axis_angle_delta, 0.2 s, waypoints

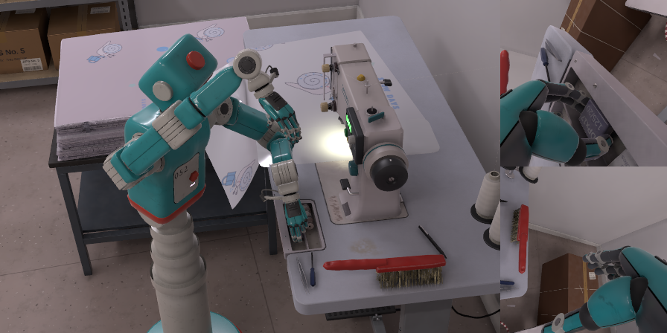R 386 22 1160, 0 0 -100, 100 0 0, 63, tips 10 -8 81, 14 69 82, 3 70 83, -8 70 80, -19 69 68. L 333 127 752, 12 13 -98, -71 70 0, 30, tips 10 -10 82, 15 -50 82, 4 -50 82, -7 -26 43, -14 -26 38. Camera 1215 -1021 2114, -52 59 -62, 77 63 -6

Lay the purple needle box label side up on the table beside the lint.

right position: 0.0 0.0 0.0
left position: 0.0 0.0 0.7; gripper: 1.5; thumb: 0.1 -1.8 -0.4; index: -0.1 1.0 -0.2; middle: -0.1 1.0 -0.3; ring: 0.0 0.0 -0.2; little: 0.0 0.0 -0.2
